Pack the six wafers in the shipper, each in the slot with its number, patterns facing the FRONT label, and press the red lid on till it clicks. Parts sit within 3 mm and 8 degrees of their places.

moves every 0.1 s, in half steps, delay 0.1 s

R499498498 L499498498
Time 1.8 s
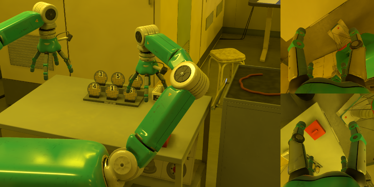C524 R505654598500600500400500509126t500427623i572500623m500572623r428500623e534617535 L414636607500600500600500492126t500573623i573500623m500427623r427500623e367607558

R499494498 L499494498
R499484498e507498505 L501484497e490494512
R500474496e511492508 L500474496e484486517
R501466497e510482506 L498464496e486476516
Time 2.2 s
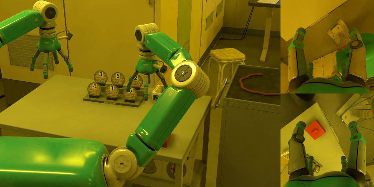C524 R505652598500600501400500509126t500427623i572500623m500572623r428500623e535617535 L415633606500600500600500492126t500573623i573500623m500427623r427500623e366606559

R498458496e505474506 L500456496e492472515
R499448498e504468507 L501448497502500499500e497470513
R501448497e503468505 L500448500e501472511
R499450498e503468505 L500450500e503472510
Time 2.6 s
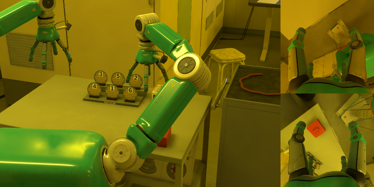C524 R505642598500600501400500509126t500427623i572500623m500572623r428500623e536611537 L415624606500600501600500492126t500573623i573500623m500427623r427500623e364600562

R499456498e502468504 L499456498e502468508
R500462500e504468503 L499460498e498468505
R500460500e504468503 L501460497e501468506
R499458498e504466503 L501460497e501468506
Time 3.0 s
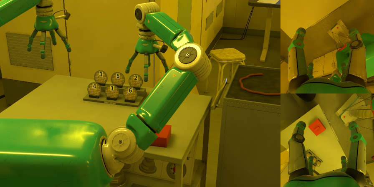C524 R505633598500600500400500509126t500427623i572500623m500572623r428500623e536604538 L414614606500600501600500492126t500573623i573500623m500427623r427500623e365594564

R499458498e504466503 L499458498e502466504
R499458498e504466503 L499458498e500466504
R501458497e504466503 L499458498e501466506
R499460498e504468503 L500460500e500466504
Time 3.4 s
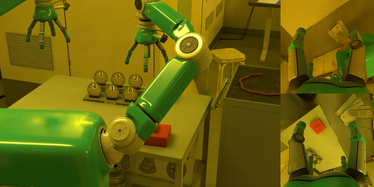C524 R505624598500600500400500509126t500427623i572500623m500572623r428500623e536597539 L414606606500600500600500492126t500573623i573500623m500427623r427500623e365586565

R500460500e504468503 L502460499e501466506
R500458500e504466503 L499458498e501466506
R499460498e504468503 L499458498e500466504
R499458498e505468504 L499458498e501468506
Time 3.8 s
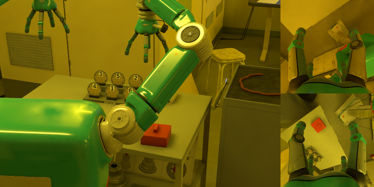C524 R505615598500600501400500510126t500427623i572500623m500572623r428500623e537589540 L414597606500600500600500492126t500573623i573500623m500427623r427500623e365579566

R501458497e505468504 L501458497e501466506
R499460498e505468504 L499460498e500466504
R499460498e504472507 L499460498e501468506
R499462498e505474506 L499462498e499468507
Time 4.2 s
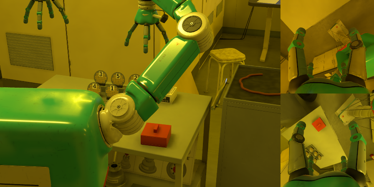C524 R505607598500600500400500509126t500427623i572500623m500572623r428500623e537582541 L414588606500600500600500492126t500573623i573500623m500427623r427500623e365571567

R499470498e507476505 L500470500e494466505
R501478497e508484507 L500480500e491470505
Re506498508 L499488498e495486503
Le498496501
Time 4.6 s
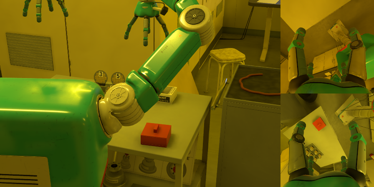C524 R505601598500600500400500509126t500427623i572500623m500572623r428500623e539577542 L414583607500600500600500492126t500573623i573500623m500427623r427500623e364564568

hold
L501496497
R499496498
hold
B500500498
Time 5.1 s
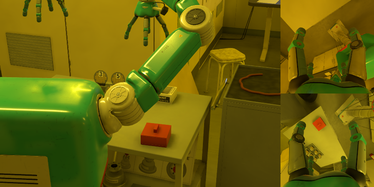C524 R505602598500600501400500510126t500427623i572500623m500572623r428500623e539578543 L415583607500600500600500492126t500573623i573500623m500427623r427500623e363564568

B501500493
B502500487
B503500481
B503499476
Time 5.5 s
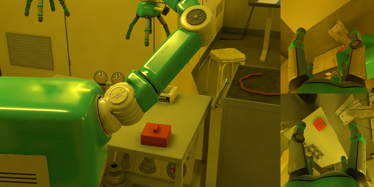C524 R507602597500600500401500512126t500427623i572500623m500572623r428500623e540578541 L417583608500600500600500490126t500573623i573500623m500427623r427500623e364564569

B504498472
R501496497 B505497468
L503498501 B505496465
L501498502498500501500 B506495460
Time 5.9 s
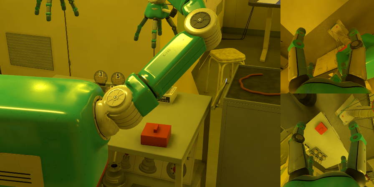C524 R514601590500600501402500521126t500427623i572500623m500572623r428500623e542578533 L426583609500600501598500481126t500573623i573500623m500427623r427500623e370564576

R501498497 B507493457
B507492456
L502498499 B508490455
B508488450
